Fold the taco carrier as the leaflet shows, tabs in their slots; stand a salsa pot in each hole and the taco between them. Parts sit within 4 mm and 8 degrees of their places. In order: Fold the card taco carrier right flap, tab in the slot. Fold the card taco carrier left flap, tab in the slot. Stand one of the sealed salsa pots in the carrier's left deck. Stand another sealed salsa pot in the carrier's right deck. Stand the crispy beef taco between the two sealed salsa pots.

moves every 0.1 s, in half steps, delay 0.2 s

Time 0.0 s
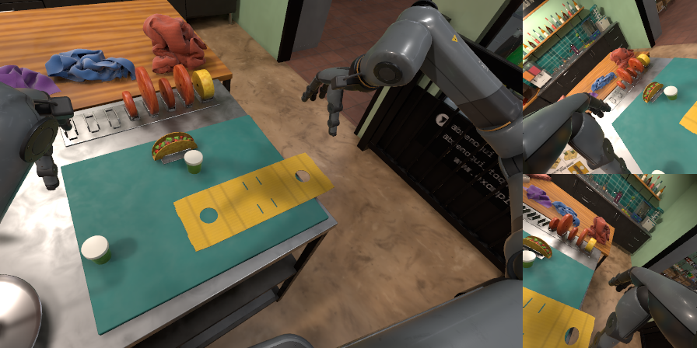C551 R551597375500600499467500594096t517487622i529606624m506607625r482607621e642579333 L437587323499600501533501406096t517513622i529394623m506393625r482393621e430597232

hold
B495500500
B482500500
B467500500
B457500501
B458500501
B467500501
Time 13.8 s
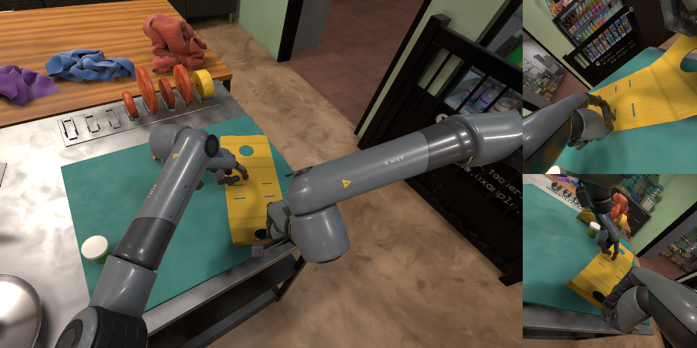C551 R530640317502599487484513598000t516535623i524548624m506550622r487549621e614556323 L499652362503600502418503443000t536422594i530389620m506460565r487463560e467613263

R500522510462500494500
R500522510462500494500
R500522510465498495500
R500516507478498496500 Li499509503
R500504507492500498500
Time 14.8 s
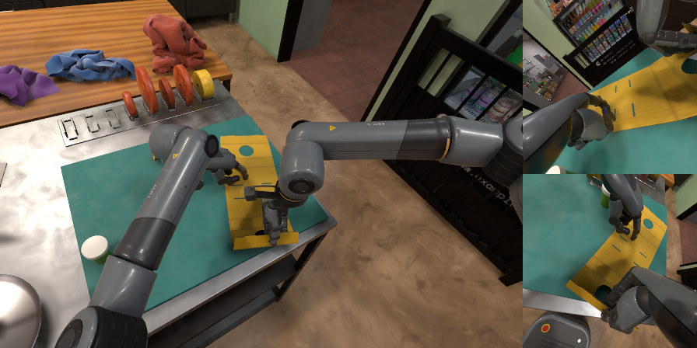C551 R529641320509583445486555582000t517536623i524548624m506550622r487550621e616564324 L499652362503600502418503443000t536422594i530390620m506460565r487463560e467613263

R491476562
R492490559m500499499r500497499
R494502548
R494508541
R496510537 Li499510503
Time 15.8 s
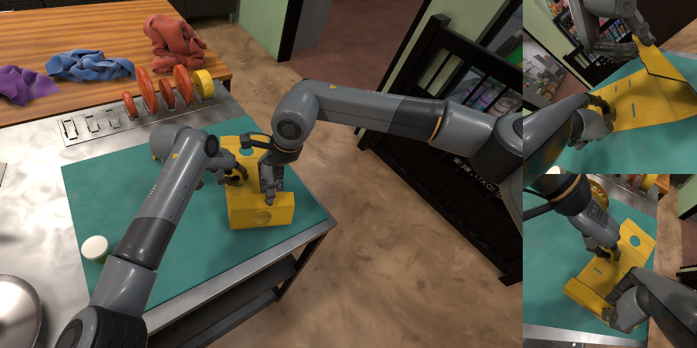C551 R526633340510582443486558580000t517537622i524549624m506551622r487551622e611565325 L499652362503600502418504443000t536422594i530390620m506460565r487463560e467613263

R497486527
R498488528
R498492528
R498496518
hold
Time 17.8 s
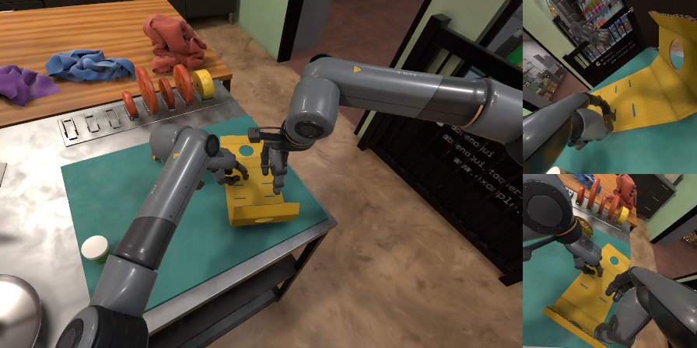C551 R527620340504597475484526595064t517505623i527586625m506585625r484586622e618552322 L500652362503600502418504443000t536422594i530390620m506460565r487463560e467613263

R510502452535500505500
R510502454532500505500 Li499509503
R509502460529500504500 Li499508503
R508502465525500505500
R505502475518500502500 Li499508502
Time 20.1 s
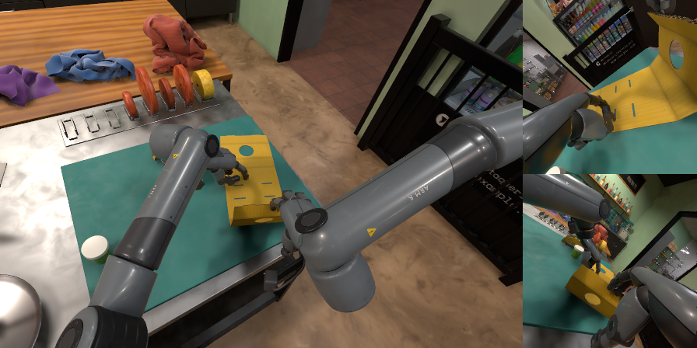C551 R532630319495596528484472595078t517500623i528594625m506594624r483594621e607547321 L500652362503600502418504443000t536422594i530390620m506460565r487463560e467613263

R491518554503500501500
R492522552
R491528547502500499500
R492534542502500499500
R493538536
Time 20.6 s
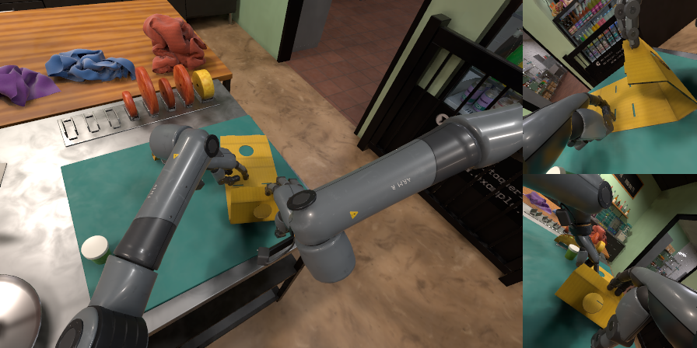C551 R530635332495595530484469594078t517500623i528594625m506594624r483594621e608550322 L500652362503600502418504443000t536422594i530390620m506460565r487463560e467613263

R495542532501500502500
R496542529
R498538521
R498532511m500500501
R499520506
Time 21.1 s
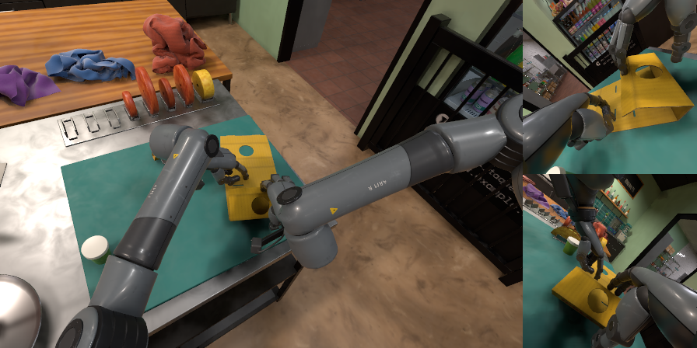C551 R529645340495595531484468593078t517500623i528594625m506594624r483594621e606556323 L500652362503600502418504443000t536422594i530390620m506460565r487463560e467613263

hold
Rm500499500
Li499510504
Rt500503500m500501500r500496500
R498504501t500509500r501491500
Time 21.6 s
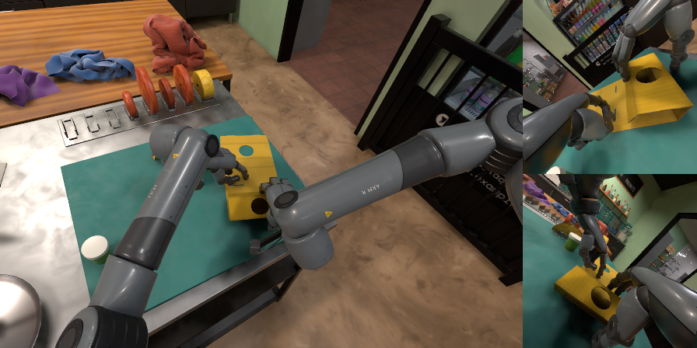C551 R529647340494595532484468593078t517500623i528594625m506595625r483594621e605558324 L500652362503600502418504443000t536422594i530390621m506460565r487463560e467613263

R497504499t500502500i500499500m500500499r500495500 Li499509503
R499506498497500499500t500505500i500495500m500497499r500498500 Li499510503
R499506498t500505500i500494500m500496499r500498501
R500504500494500499500m500496500r500498501
R498504501492500498500t500505500i500494500m500496500 Li499508502
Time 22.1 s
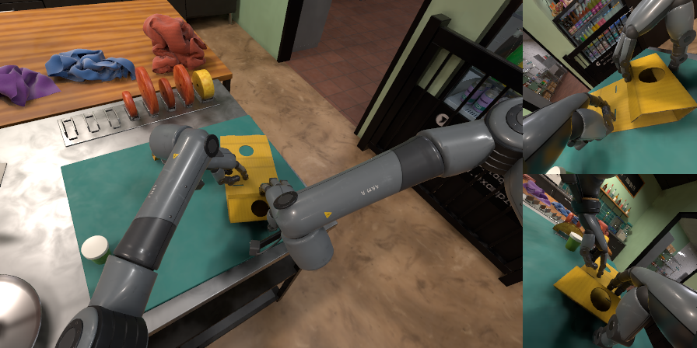C551 R528647339495595531484469594069t517507624i528591625m506593624r484589621e605558324 L500652362503600502418504443000t536422594i529390621m506460565r487463560e467613263

R497502507486500497500t500505500i500494500m500496500r500499500
R498502511481500496500i500494500m500496500
R499500513478498496500t500505500i500494500m500496500 Li499509503
R497502514478498496500t501507500i499494500m500496500r500499500 Li499509503
R497500517476500497500t501508499i499493500
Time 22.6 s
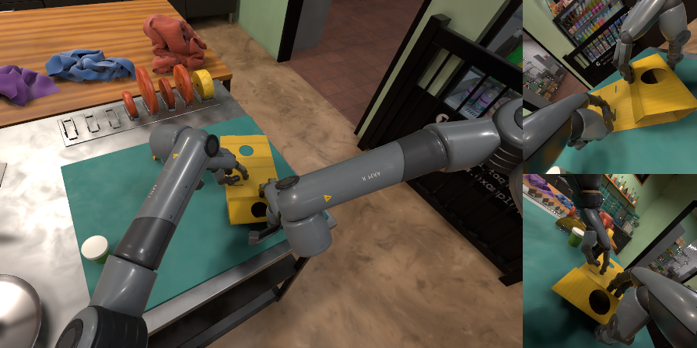C551 R528648340497598517483483597061t517511624i527587624m506588624r484588621e609557324 L500652362503600502418504443000t536422594i530390620m506460565r487463560e467613263

R496500519478500496500t501510499i499493500m500496500
R496502522481500496500t501511499i499492500r500499500
R496502522484500499500t501513499m500496500
R497502524487500499500r500498500
R498502526487500499500t501518499m500498500 Li499510503
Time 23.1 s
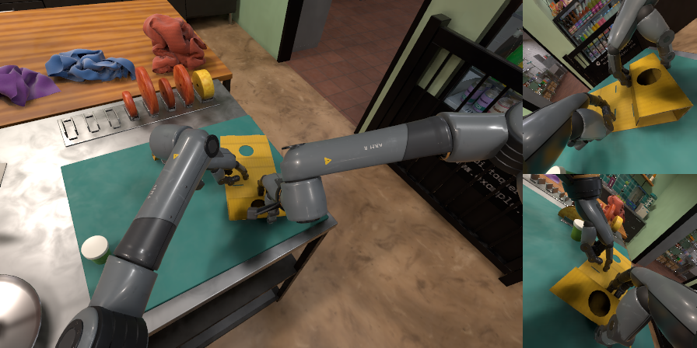C551 R528647343500600500482500598061t516507623i527584624m506585624r484587621e612558324 L499652362503600502418503443000t536422594i530389620m506460565r487463560e467613263

R497504524489502498500
R496504519492502498500t502521499r500498500
R496504515
Li499511503
R497502514
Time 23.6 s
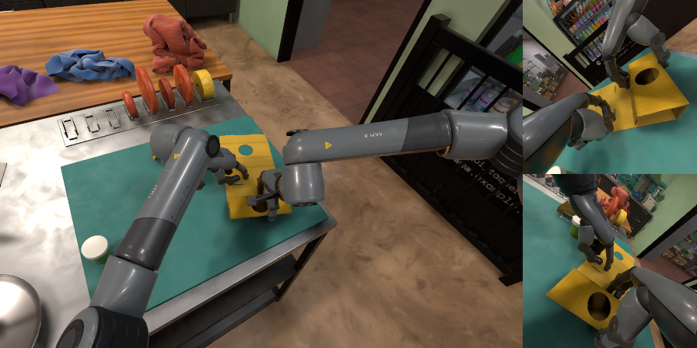C551 R527648345501600493482507598064t515503623i527583624m506584624r484584621e612559324 L500652362502600502418503442000t536422594i530389620m506460565r487463560e467613263

Rt504522499m500499500r500497500
Rt505525498i500495500
R500504507497500499500t505530497i499492500m500498500 Li499511504
R503504501497498499500r500497499
R503502501499498498500 Li499512504
R501502502502500499500t503527498r500497500
R499502503507502500500t503524498
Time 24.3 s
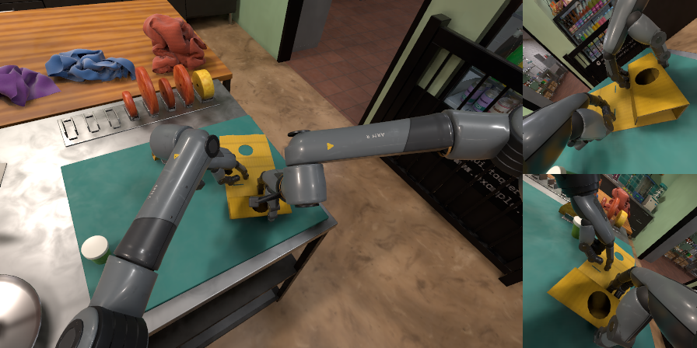C551 R528648344501600494480506598063t517507623i527585624m506586624r484584621e613558324 L499652362503600502418503443000t536422594i530389620m506460565r487463560e467613263

R499500503510502500500t503522498i499491500r500497500
R499496503510500500500r500497500
R499496506510500500500t502520499
R499498506506502501500t502518499
Rt501517499i500493500
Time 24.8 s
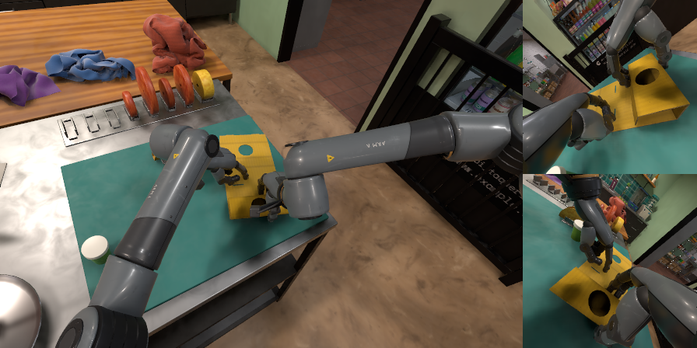C551 R528647343500600504480496598059t517509623i527585625m506586624r484584621e612557323 L499652362503600502418503443000t536422594i530389620m506460565r487463560e467613263

Rt501516499m500498500
Rt502515499i500494500 Li499513504
Rt501511500i500495500m500499500
R498500504497500499500t500504500i500498500r500499500
R498500501494502499500t500499500i500501500m500501500r500501500
R500498500t500499500i500501500r500502500
R499496498497500499500t500499500i500502500m500502500r500502500
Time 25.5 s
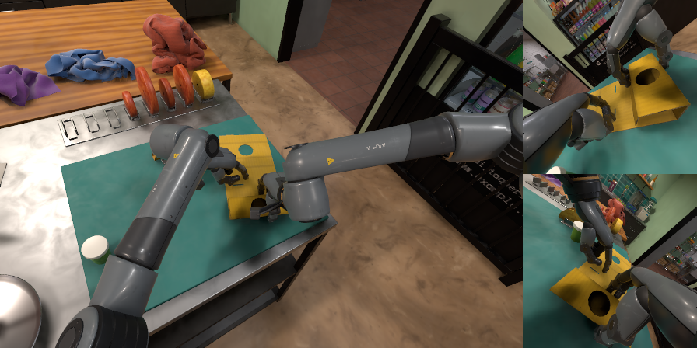C551 R528647343500600503481497598062t517508624i527586625m506586624r484584621e612557323 L500652362503600502418504443000t536422594i530390621m506460565r487463560e467613263

R500484500t500498500i500502500m500503500r500503500
R500472500500500500500t500497500i500503500m500503500r500503500
R497472502503500501500i500502500m500502500
R492480503506500501500t500498500r500502500
R494492502506500501500
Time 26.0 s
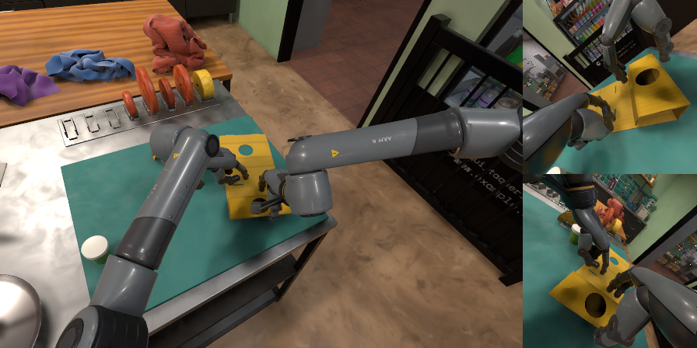C551 R528642343499600503481497598068t517505624i527589625m506590624r484588621e614555323 L500652362503600502418504443000t536422594i530390621m506460565r487463560e467613263

hold
hold
hold
R495500503506500501500t500506500i500495500m500494500r500495500e492490498 L496502498495498506500i499512503
R492500503511500502500t500512500i499489500m500489500r501489500 L495486496
R489500502516500501500t500512500i499489500m500488500r501489500 L484484484497504507500
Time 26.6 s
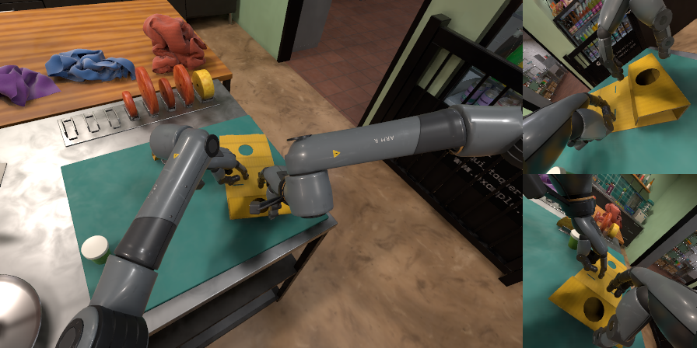C551 R527641343499600506481494598069t517504624i527589625m506590624r484589621e612553323 L500652362503600502418503443000t536422594i529390621m506460565r487463560e467613263

R491500501516500501500t500511500i499489500m500488500r501488500 L478490471499512506500i500501500
R490498500517500503500t500510500i499488500m500488500r501488500 L478502471499512503500i501492498
R491498501517500503500t500509500i499488500m500488500r501488500 L484512480498508501500i501490497
R491498501515500504500t500509500i499494500m500495500r501494500 L493522490i501492498
R491500501514500503500t500503500i500496500m500496500r500496500 L498524497500502500500
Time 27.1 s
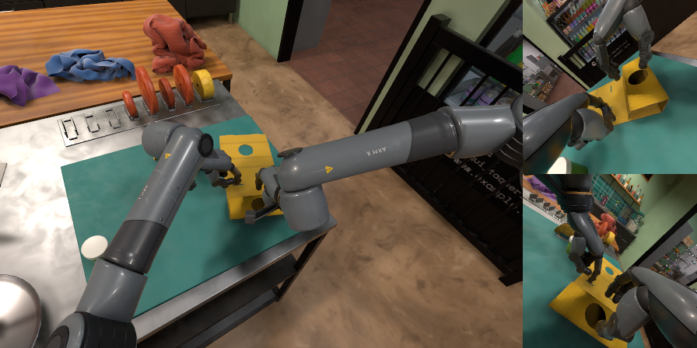C551 R524640344496598520481480596034t517521624i526571625m506571625r485571621e608553323 L495650357500600500415500447000t536422594i529397622m506460565r487463560e463613259

R491500501514500503500t500503500 L502524499
R492500503511500502500t500501499i500497499 Li500498499
R497502507508500502500t501507498i500495498m500497499 L506520501
R499504506506500501500t500501500i500499500m500499500
Rt500504500i500498500m500499500 Li500500501
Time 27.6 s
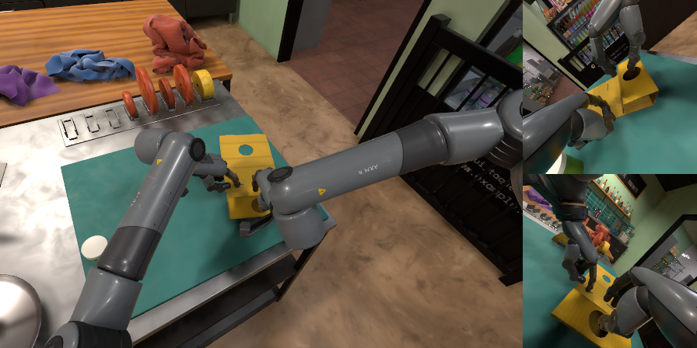C551 R522639345494595532482468593021t517527623i525565624m506565625r486565621e603553323 L494652356502600502414503448000t536422594i530390620m506460565r487463560e463614258

R501502502t500506499i500497500m500499500
Rt500499500i500502500m500501500
hold
R499500503t500495501 L504518499i500499500
Li500499500
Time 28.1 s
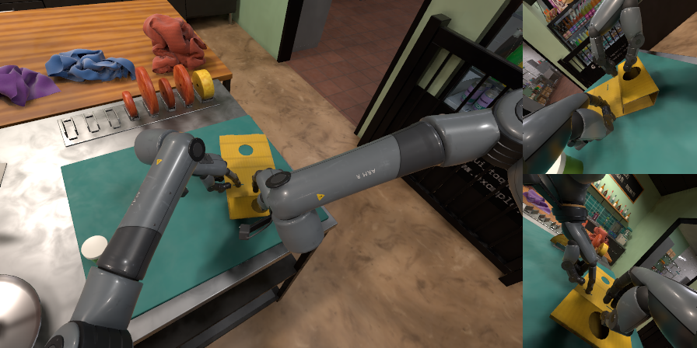C551 R522640345494594533482466592015t517532623i525563624m506564624r486565621e603554323 L494652356502600502414503449000t536422594i530389621m506460565r487463560e463614259

R499508506503500501500 Li500501500
R501522509506500501500
R502530513508500502500 Li500501500
R500532517508500502500 Li500501500
R498530518507500503500
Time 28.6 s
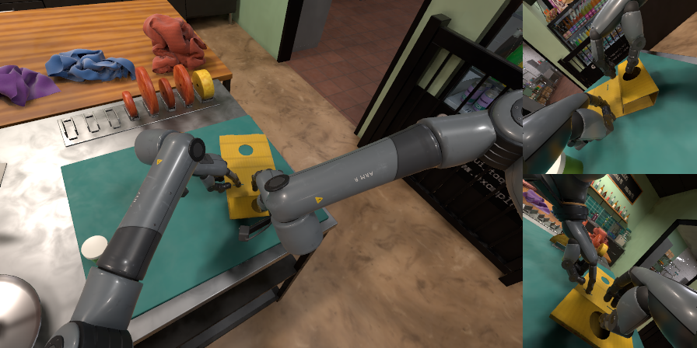C551 R522642346493593536482463591020t517528623i525565624m506565624r486565621e601556323 L494652356502600502414503449000t536422594i530389620m506460565r487463560e463614258

R497524517506500501500
R499520513 Li500502501
R500514510
R500508507501500502500
hold
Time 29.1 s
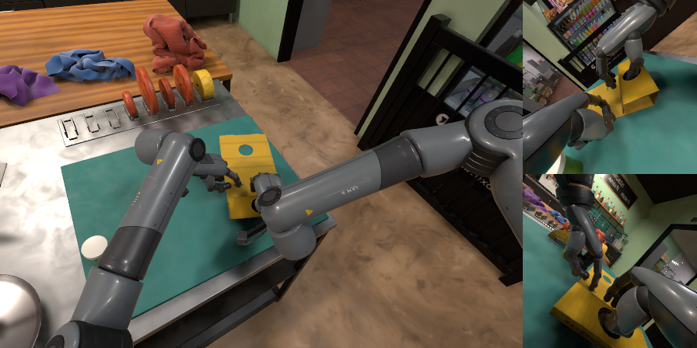C551 R522648350492591541483458589020t517528623i525565624m506565624r486565621e599560323 L494652356502600502414503449000t536422594i530389620m506460565r487463560e463614258

Li500503501
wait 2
Rt500504500i500496500m500495500r501494500
Li500503502
Ri500496500m500495500r501494499
Rt500503500i500496500m500495500r501494499
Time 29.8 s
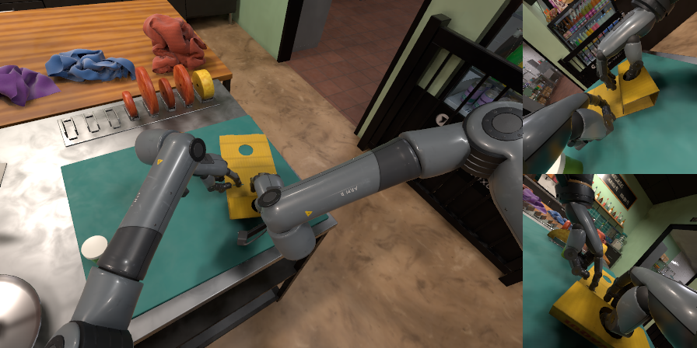C551 R522649350492591541483458589014t517532623i525563624m506562625r486561621e599560323 L494652356502600502414503448000t536422594i530389620m506460565r487463560e463614258

Rt500503500i500496500m500495500r501494500 Li500503501
Ri500496500m500495500
Rt500503500i500496500m500495500r500496500
Rt500503500i500496500m500495500r500500499 Li500503501
Rt500503500i500495500m500500499
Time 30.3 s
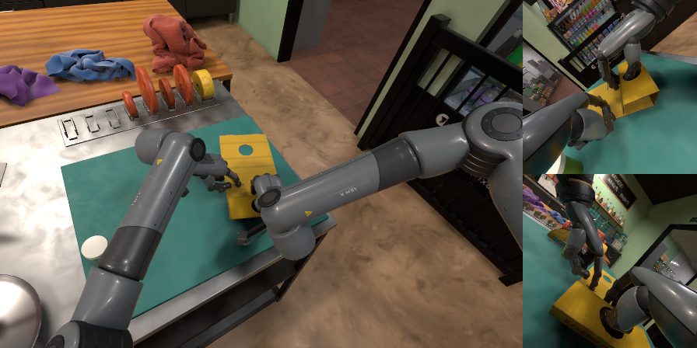C551 R521649350492591542483458589004t517535623i524557625m506555625r487554622e599560323 L494652356503600502414503449000t536422594i530389620m506460565r487463560e463614258

Rt500503500i500495500m500501499 Li500504501
Rt499500500i500499500m500498499
Rt501508497i500495497m500494498 Li500504502
Rt502518493i499490495m500491497r500498499
Rt503523490i499486494m500490496r500497499
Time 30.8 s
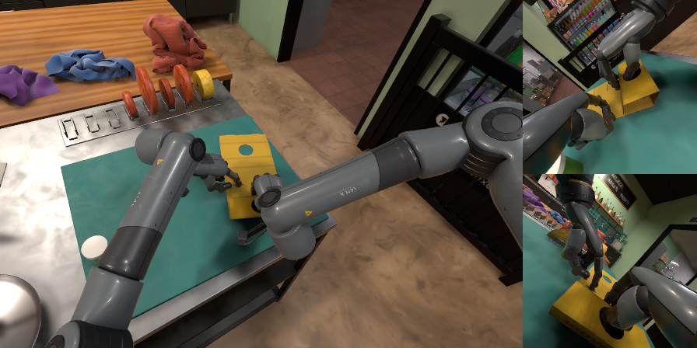C551 R521649350492591542483458589000t517538623i524554625m506554625r487555621e599560323 L494652357503600502414503449000t536422594i530390620m506460565r487463560e463614258

R499500503
R499498503i499487494
R501494502497500499500
R499490503
R499486503494500499500
R497484502490500500500
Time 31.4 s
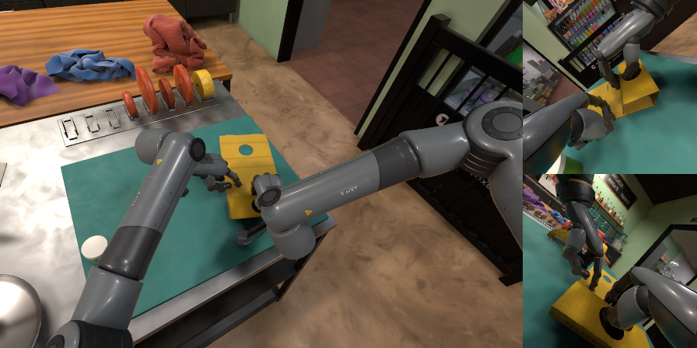C551 R522648350492591541482458589000t517539623i524553624m506553625r487554620e599560323 L494652357503600502414503449000t536422594i530389621m506460565r487463560e463614258

R499490503
R498496504494500499500 Li500504501
hold
hold
hold
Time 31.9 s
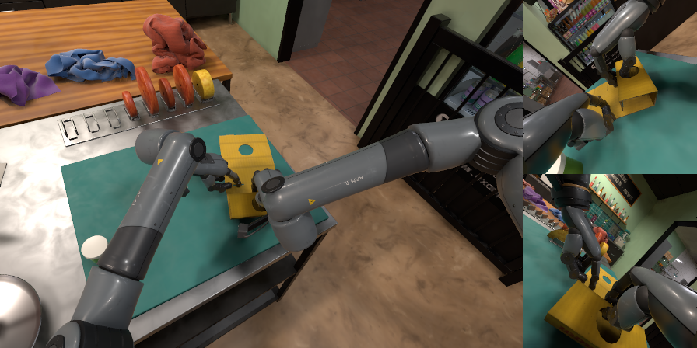C551 R522646350493593537482462591000t517540622i524552624m506553625r487554620e601558323 L495652357503600502414503449000t536422594i530390620m506460565r487463560e463614259

R498502508486502497500
R499504513475502495500
R497502514469500494500 Li500505502
R497502514469500494500
R496502515473500497500
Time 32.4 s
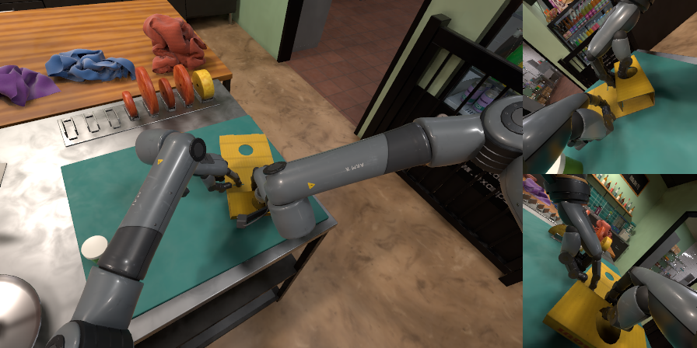C551 R521647351496597523481477595000t517540622i524552624m506553625r487554620e604557323 L495652357503600502414503449000t536422594i530389620m506460565r487463560e463614258

R496504512476500497500
R497504509482500498500
R498502508487500499500
hold
Rt505522490m500492496r500498499
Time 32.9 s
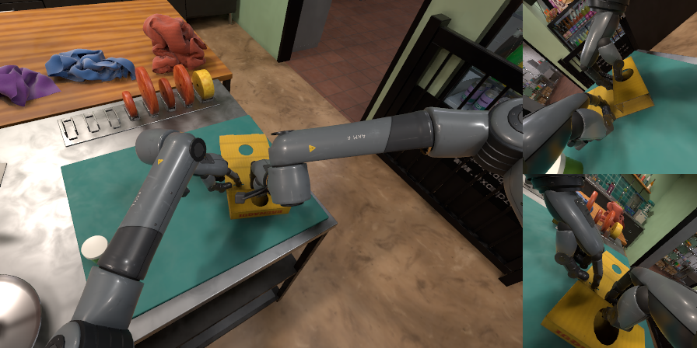C551 R521647353499600505481495598000t517539622i524552624m506553625r487554620e606558324 L495652357503600502414503448000t536422594i530390620m506460565r487463560e463614258

Li499506502
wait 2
R499502503503502501500
R499504503
R499506503503500501500
R499510503
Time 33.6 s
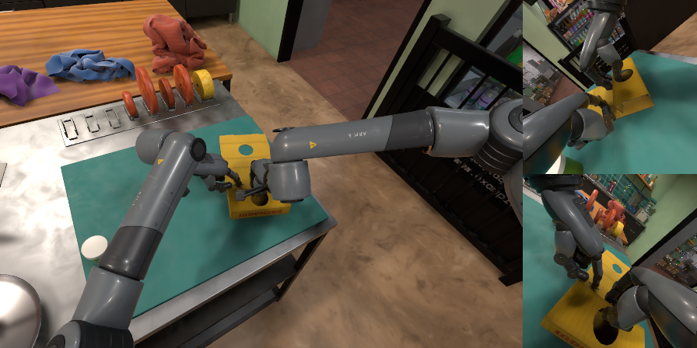C551 R521647353499600506481494598000t517539622i524552624m506553625r487554620e606559324 L495652357503600502414503448000t536422594i530390620m506460565r487463560e463614259

R499510503
R498510501
R498508501
hold
hold
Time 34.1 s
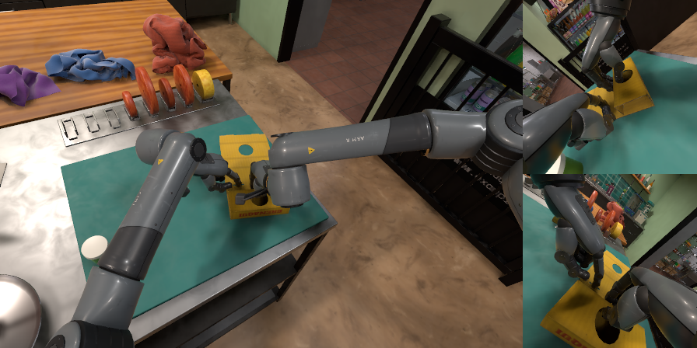C551 R521649353499600507481493598000t517540622i524552624m506553625r487554620e605559324 L495652357502600502414503448000t536422594i530390620m506460565r487463560e463614259

R499502503500500500500
hold
Li499506503
hold
R499502503
Li500505502
Li500504502
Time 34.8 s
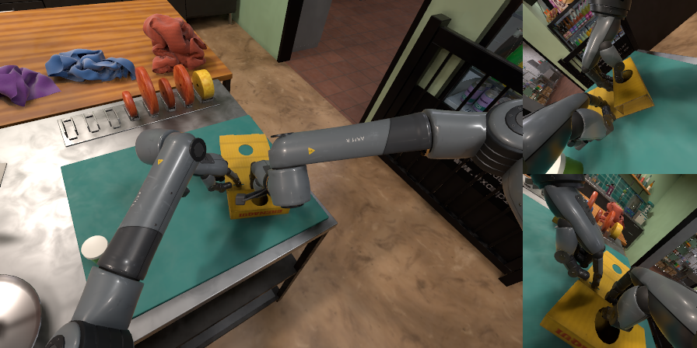C551 R521649353499600507481492598000t517540622i524552624m506553625r487554620e605559324 L495652357503600502414503448000t536422594i530390621m506460565r487463560e463614258

hold
Rt503515494i499492497m500495498
R499504503494500499500t501505498i500498499m500498499r500499500 Li500505501
R498506504492500498500t500499500i500501500m500501500r500501500
Rt500499500i500501500m500501500r500502500
R500502500t500499500i500502500m500502500r500503500 Li500505501
R500498500t500498500i500503500m500503500r500503500 Li500506501
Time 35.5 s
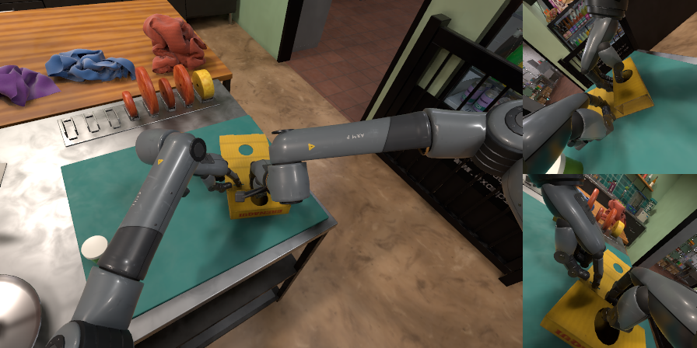C551 R521649353499600504480496598000t517537623i524554624m506554625r487555620e606559324 L495652357502600502414503448000t536422594i530390621m506460565r487463560e463614258

R500496500t500493500i501507500m500508500r499506500
R500494500498500501500t500487500i501513500m500512499r499512501
R501490497t500483501i502517501m500516500 Li500506502
R501484497t500481501i502519501m500517500r499513501 Li500505502
R502482499t500481501i502518501m500515501r499515500
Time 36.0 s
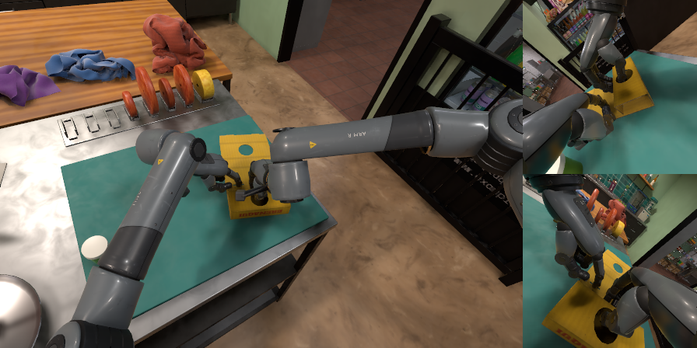C551 R521647352499600503480496598025t517526623i525567624m506567624r486566621e606558324 L495652357503600502414503449000t536422594i530389620m506460565r487463560e463614259

R502480499497500499500t500484500i501516500m500516500r498520500
R502480496496500498500m500512500 Li499506503
R504482495494500499500
R508486494494500499500 L499510498i499508503
R514490495493500497500 L496486498
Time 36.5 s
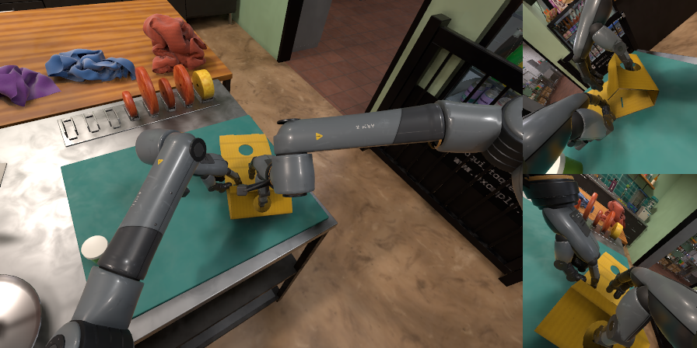C551 R522642351500600501481499598067t517505624i527588625m506588625r484589621e609555323 L495652357503600502414503449000t536422594i530389620m506460565r487463560e463614259

R515492494492500498500 L489458495496500505500i499508503
R515494490492500498500 L480440489502500499500i500503501
R515498487494500499500 L472440478506500491500i500496499
R515500490494500499500 L461458464509498484500i501494498
R512502492 L451472456512496479500
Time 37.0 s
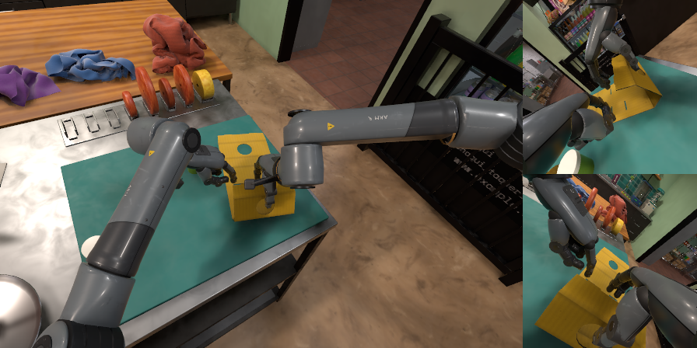C551 R526640349501600495481505598069t517504623i527589625m506589625r484589621e613554323 L491641354504600503414505449000t536422594i529395622m506460565r487463560e459612256

R505504494 L448480453515496475500
R502506496 L452484455513498477500
R502508499 L472490473
R502514499 L493498493502500496500
R503522501497500499500 L501500502
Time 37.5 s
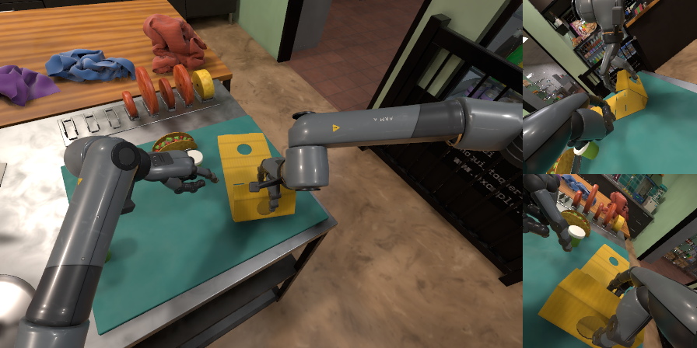C551 R527641347501600493480507598069t517504623i527589625m506589625r484589621e614554323 L479635343521597514418526448000t536422594i529391621m506460565r487463560e453617241

R501530502494500499500
R498530501494500499500
R500528500494500499500t500502500
R501522502t501505501
R501514504497500499500
